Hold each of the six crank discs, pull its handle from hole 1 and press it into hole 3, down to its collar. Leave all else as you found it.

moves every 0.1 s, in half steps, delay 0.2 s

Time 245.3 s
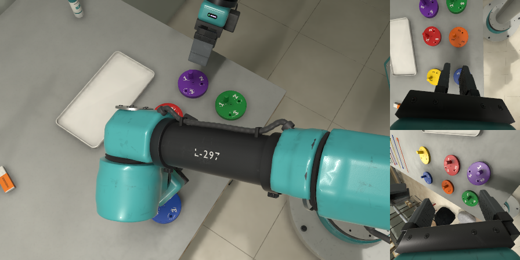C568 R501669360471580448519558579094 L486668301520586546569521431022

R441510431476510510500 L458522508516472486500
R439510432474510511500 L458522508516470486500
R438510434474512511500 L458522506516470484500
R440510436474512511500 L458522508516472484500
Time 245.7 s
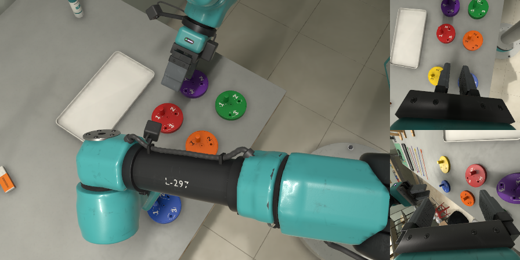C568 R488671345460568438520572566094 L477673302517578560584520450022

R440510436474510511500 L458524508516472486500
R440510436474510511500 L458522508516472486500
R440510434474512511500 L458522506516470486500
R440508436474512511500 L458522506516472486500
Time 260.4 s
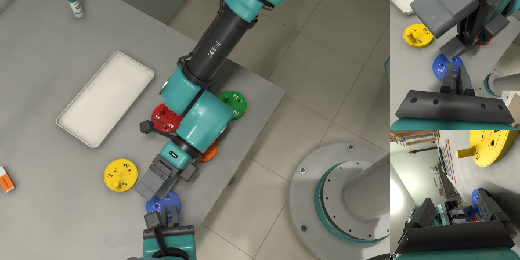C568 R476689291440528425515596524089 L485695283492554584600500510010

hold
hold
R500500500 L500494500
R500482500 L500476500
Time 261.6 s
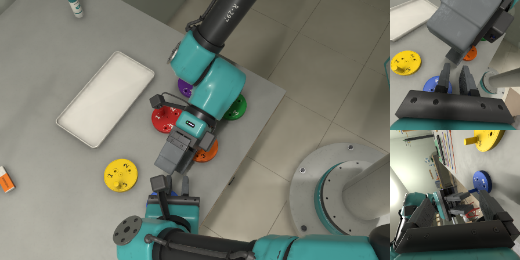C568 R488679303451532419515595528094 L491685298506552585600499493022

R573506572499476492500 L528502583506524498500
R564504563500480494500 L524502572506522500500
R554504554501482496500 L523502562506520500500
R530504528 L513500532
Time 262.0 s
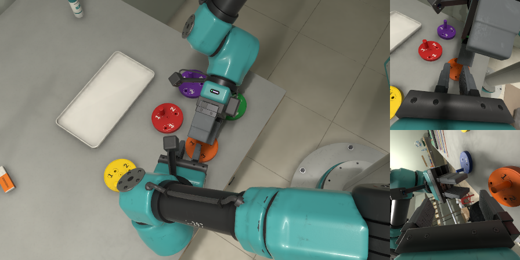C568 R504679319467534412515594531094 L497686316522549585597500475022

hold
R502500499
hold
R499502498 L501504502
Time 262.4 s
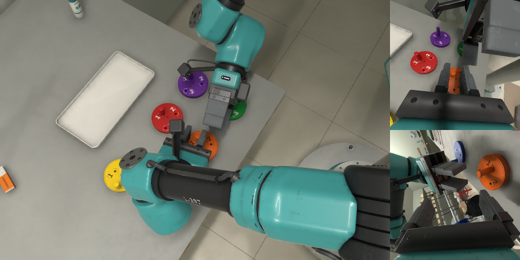C568 R509680324473534410514594532094 L499686322527547584595500469022

R493514492 L503514508
R487528487 L504526513
R487536487 L504534513
R490538491 L503536509
R495538497 L502528506
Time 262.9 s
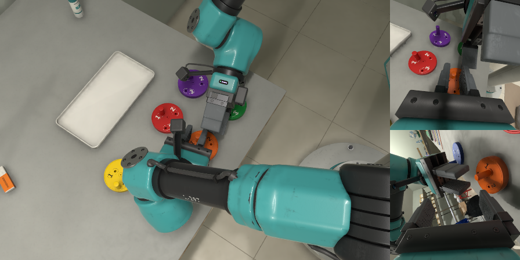C568 R508683322473534410514594532094 L500689324527547584595500469022

R501536502 L501516502
R503524501 L500506500
hold
R502522499503500495500
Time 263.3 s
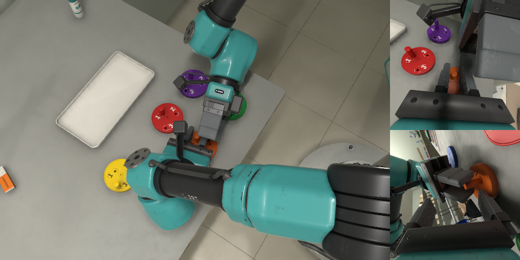C568 R507689321473534410513594531088 L500694325527547584595500469022

L500500500500500500478
hold
hold
hold
hold
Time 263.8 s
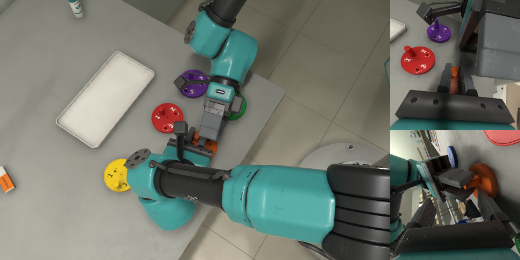C568 R507689321473534410513594531088 L500695325527547584595500469014

L502500499499502498500
L502494499
L502484499
L502476499
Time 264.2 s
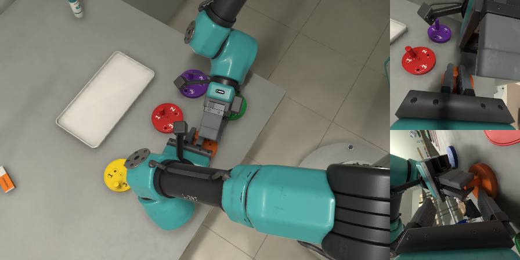C568 R507689321473534410513594531088 L500695325527547584595501469010

L502478499
L499492479
L496500444
L497502440
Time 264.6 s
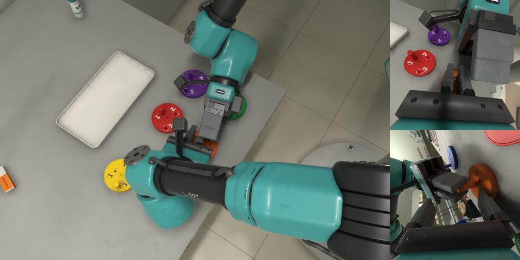C568 R507689321473534410513594531088 L500691325528547584595500468010

L498502469
hold
hold
hold
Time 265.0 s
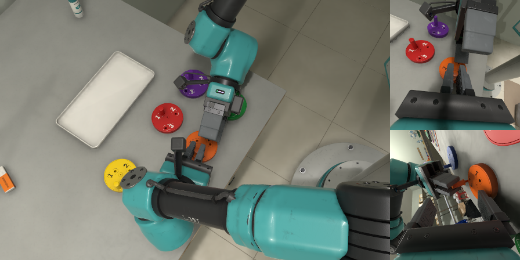C568 R507689321473534410513594531088 L500691316528547584595500469010

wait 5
L498502501
L498506501
L498508501
L498508501
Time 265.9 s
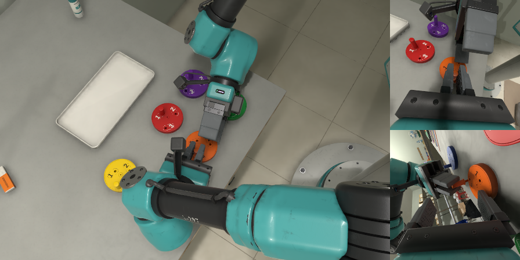C568 R507689321473534410513594531088 L500691316528547584595500468010

L500514500
L500520500
L500522500
L500522500
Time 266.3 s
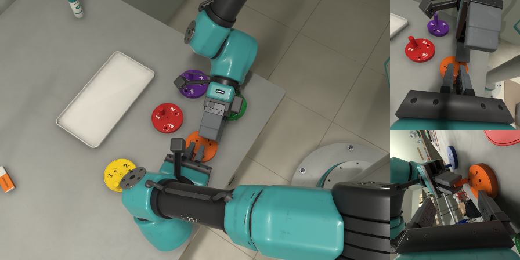C568 R507689321473534410513594531088 L499693316528547584595500468010

L500518500
hold
hold
hold
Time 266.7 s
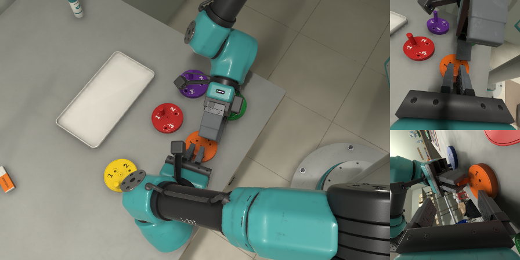C568 R507689321473534410512594531088 L499695316528546584595500468010

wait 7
R502520499
R500510500 L500506500
R499502498 L500502500498500501512
R499502498
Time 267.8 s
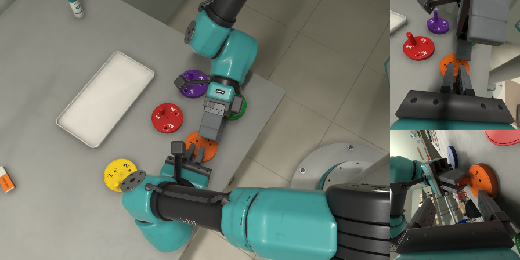C568 R507689321473534410513594531089 L499695316528546584595500468010

hold
hold
R500498500 L500494500
R500472500 L500468500
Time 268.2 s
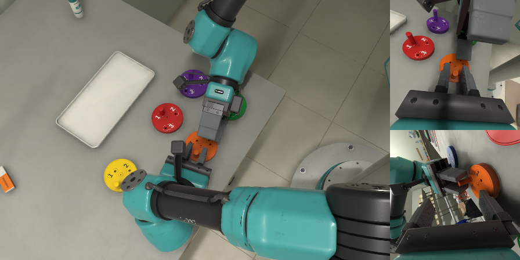C568 R506688321473535410514594532093 L499696316528547584595500468022

R501444502 L498440501
R494434506 L492434509
R484446516 L482448521
R469472534501500502500 L462474543
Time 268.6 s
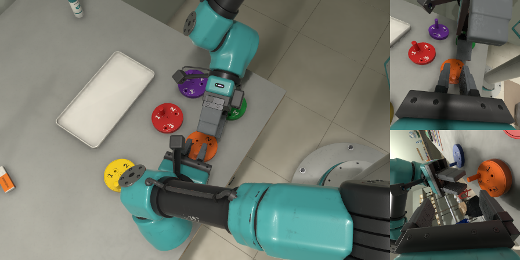C568 R506681321473535410515594532094 L499687316528547584595500469022

R454496551503500501500 L443498562
R446514558503500501500 L438514572
R446518558503500501500 L437518570
R452520552503500501500 L443520563
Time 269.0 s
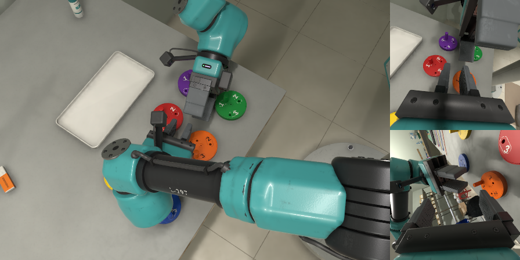C568 R498676330473536411514593533094 L490683326528547584595500468022

R462516543 L454518551
R479510524501500502500 L472512530
L491506511
L500500500502498499500
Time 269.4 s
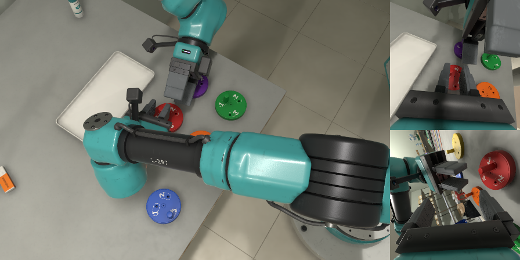C568 R489680340473537411513593534094 L479686339528547584595500468022

hold
hold
R492514494 L500514506
R485528488 L502528512
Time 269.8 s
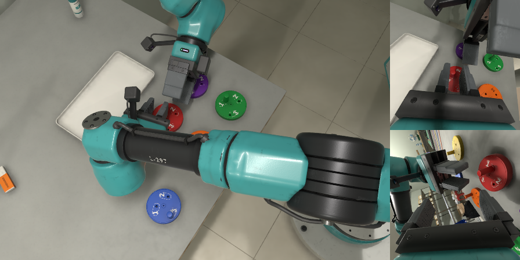C568 R489680340473537411513593534094 L478686339528546584595500469022

R485538488 L503536514
R489536491 L501534510
R495538497 L502528506
R501532502 L501516502
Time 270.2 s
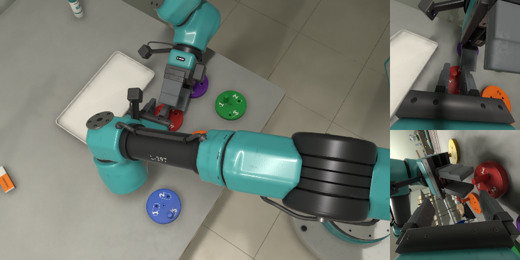C568 R486686338473537411513593534094 L478692341528546584595500469022

R503522501 L500506500
hold
R502520499
L500500500500500500478
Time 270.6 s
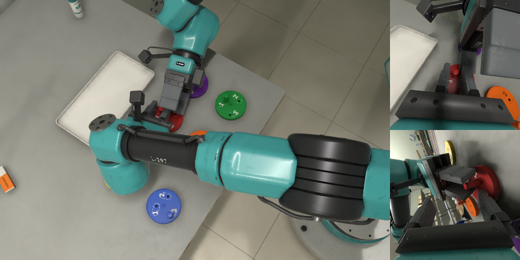C568 R486689338473536411512593534089 L479695342528546584595500469022

hold
L498500501
hold
hold
hold
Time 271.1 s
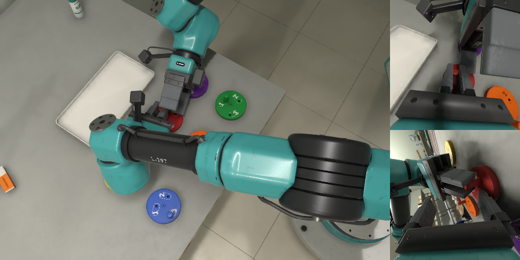C568 R486689338473536411512593534089 L479695342528546584595500469011

L500498500
L500488500
L500478500
L500476500
L500484494
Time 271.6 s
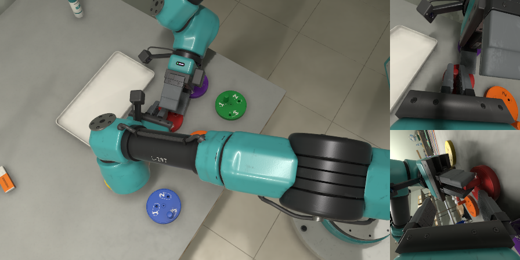C568 R486689338473536411512593534089 L479695342528546584595500469010

L507498466
L513502439
L511502452
R502520499 L505502484
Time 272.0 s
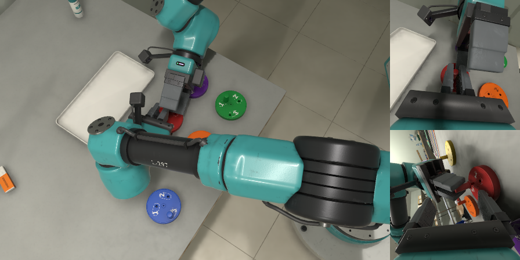C568 R486689338473536411511593534089 L480692337528546584595500469010

hold
hold
L499506503
L501512502
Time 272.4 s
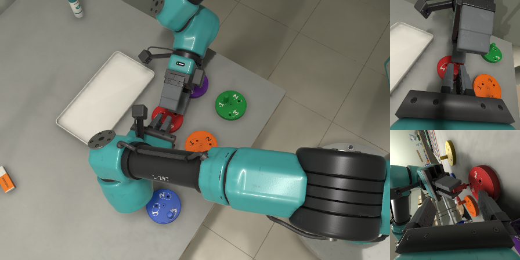C568 R486689338473535411511593534089 L481692333528546584595500469010

L500518500
L500520500
L500524500
L500524500
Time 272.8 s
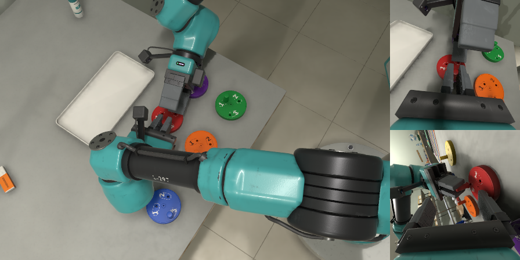C568 R486689338473535411511593534089 L481694333528546585595500469010

L500522500
hold
hold
R499510498 L500510500
R497502497 L500504500496500501512
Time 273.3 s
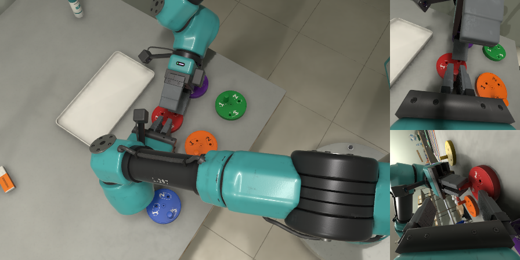C568 R486689338473535411511593534089 L481696333528545585595500469010

R497502499
hold
hold
R499500498 L500496500
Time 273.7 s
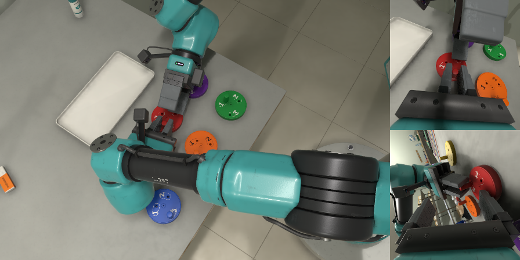C568 R486689338473536411512593534093 L481696333528546584595500469020

R499482498 L500478500
R503460501 L501458504500502500500
R515454518498502501500 L510454522498508501500
R527460537496504501500 L517460543498516501500
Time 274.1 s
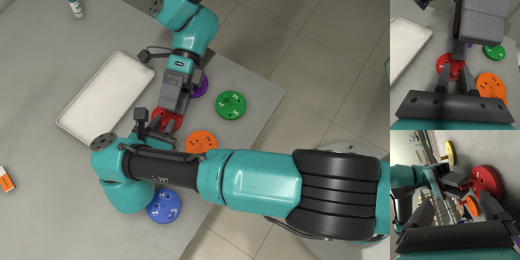C568 R486687338473537411513593534094 L481694333528546584595500469022

R542476555494506502500 L527476567496526501500
R552490567493508504500 L536492581494534502500
R556500572493508504500 L538500588495536504500
R553504571493508504500 L536502583497534503500
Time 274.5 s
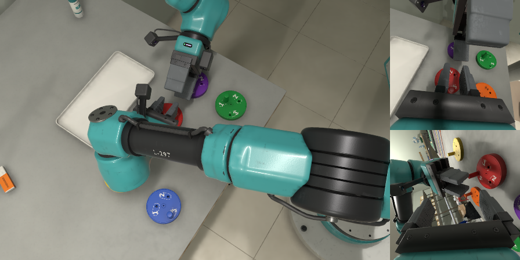C568 R491679345470534411513594532094 L485686341537548580591500458022

R550504566492508503500 L533504578496530501500
R541504552494506502500 L525504561496526501500
R522502526 L513502533
R507502508 L506500511500504500500
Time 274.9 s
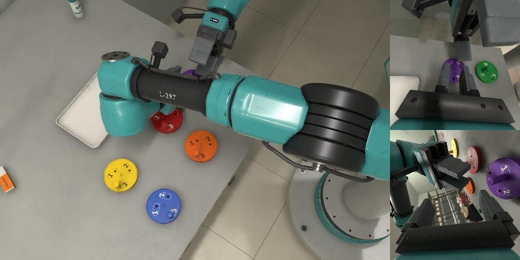C568 R503679360463528412512596526094 L492686360555552566577500436022

hold
R500500500 L500500500
hold
R500500500
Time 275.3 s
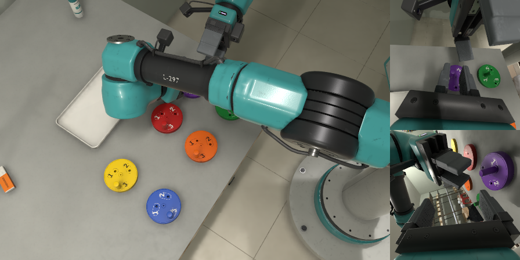C568 R506680364462527412511596525094 L494686364559552562573500431022

R495508497 L501508504
R487520492 L505520509
R484530489 L508530510
R485534488 L507536508
R492534494 L504532507
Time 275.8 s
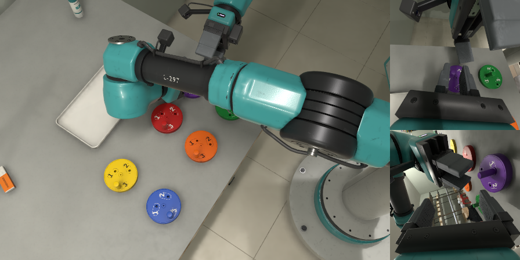C568 R505682363462527412512596525094 L495688365559552562573500431022

R498532501 L501522504
R503526501 L501512502
R502516499500500500500
R502516499
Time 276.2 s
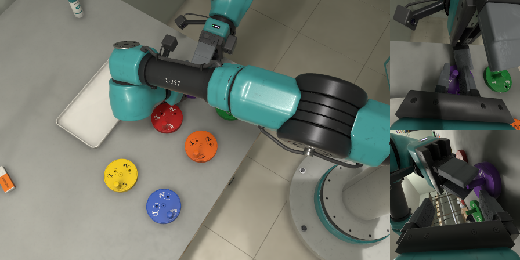C568 R503688362462527412511596524091 L496695366559552562573500431022

L500500500500500500478
hold
hold
hold
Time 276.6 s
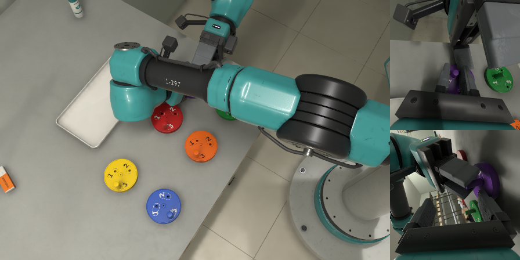C568 R503688362462526411510597523089 L496695366559552562573500432019

L500498500
L500488500
L500478500
L498476501
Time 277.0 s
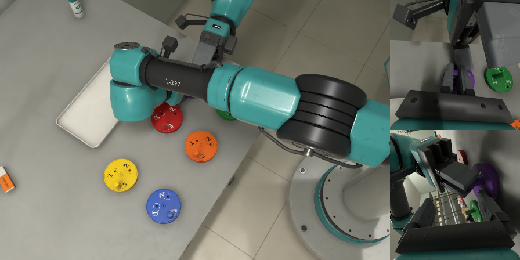C568 R503688362462526411510597523089 L496695366559552562573500432011

L496488495
L488498464
L481502437
L484502453
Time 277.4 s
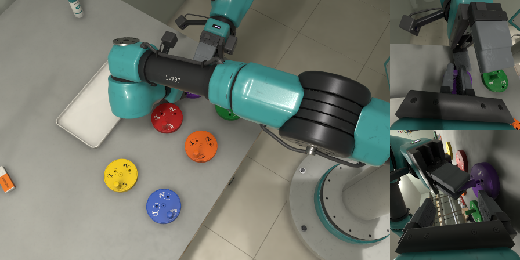C568 R503688362462526411510597523089 L496692366559552562573500431011

hold
L501502502
hold
hold
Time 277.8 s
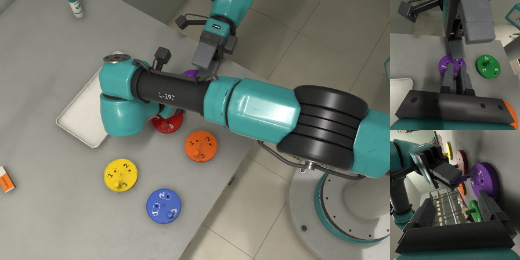C568 R503688362462526411510597523089 L493692357558552562573500432011

L500502500
L500504500
L500506500
L500510500
L500514500
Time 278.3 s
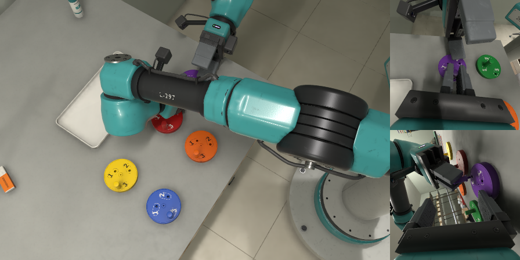C568 R503688362462526411510597523089 L493692357559552562573500431011

L500518500
L500522500
L500524500
L501522502
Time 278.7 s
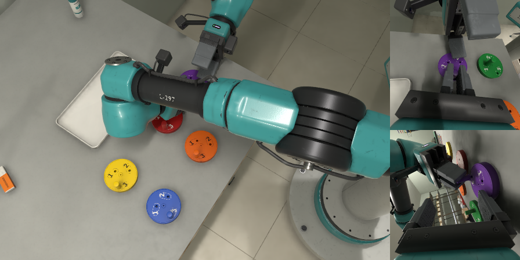C568 R503688362462526411510597523089 L493694357559552562573500431011

hold
hold
R499508496 L501510502
R496502495 L501506502498500501511
R497502497 L501504502
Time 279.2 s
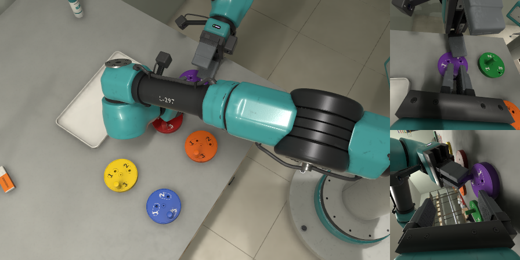C568 R503688362462526411510597523089 L493695357559551562573500431011

hold
L500500500
R499498498 L499494498
R499472498 L500468500
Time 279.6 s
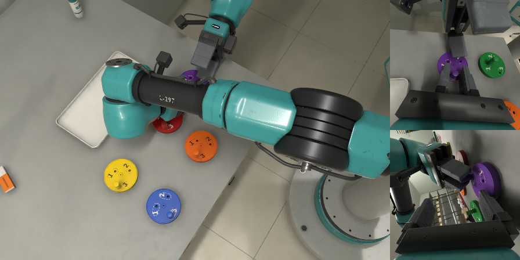C568 R502688361462527412511596524093 L493696358559552562573500431022

R501442497 L502442499
R511434494 L509436495500496500500
R523446488502498499500 L518446492500492500500
R542474475504498499500 L537470485500484500500
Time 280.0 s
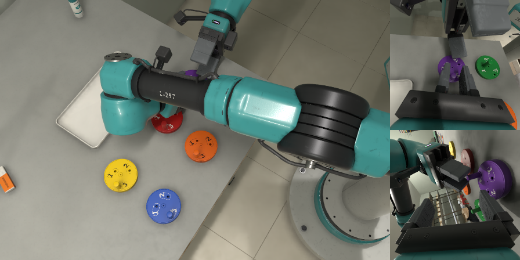C568 R502682361462527412511596524094 L493689357559552562573500431022

R560498465503498497500 L554494478500478500500
R569514462503496497500 L562508471502476499500
R573518460506496498500 L566514469502474499500
R562520466506498498500 L556516473500476500500
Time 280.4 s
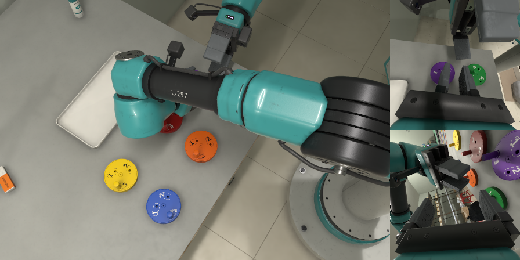C568 R511675356463529412512596527094 L501683354551552568580500440022

R555518469504498499500 L549516475500480500500
R532512483 L529510486500488500500
hold
hold
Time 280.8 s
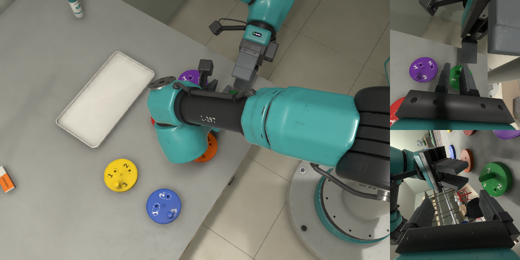C568 R525679349465533412513594530094 L514686349538551577589500455022

R500500500
hold
hold
hold
L499500503
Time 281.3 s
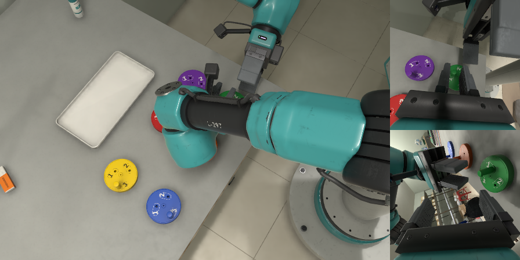C568 R527680348465533412513594530094 L515686348537551578590500457022

hold
hold
hold
R492512494 L504512505
R485526488 L508526510
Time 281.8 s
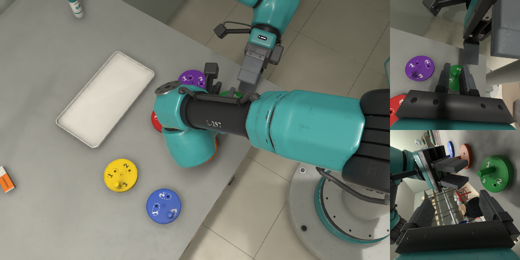C568 R527680348465533412513594530094 L515686348537551578590500457022

R485534488 L508536512
R489534491 L507536508
R495532497 L504530505
R501530502 L501516502
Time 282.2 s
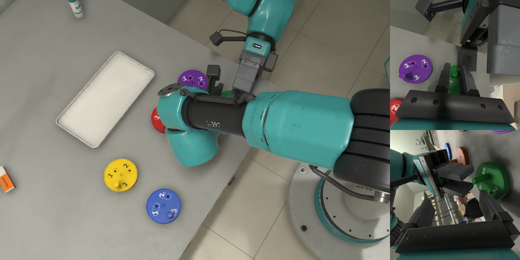C568 R524685346465533412513594530094 L516692350537551577590500457022

R503516503 L500506500
R501514502501500497500
hold
L500500500500500500478
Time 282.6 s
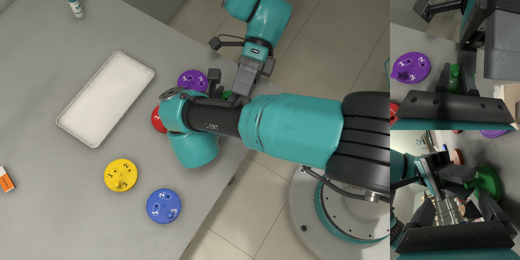C568 R524688346465532412512595530090 L517695350537551578590500457022

hold
hold
hold
hold
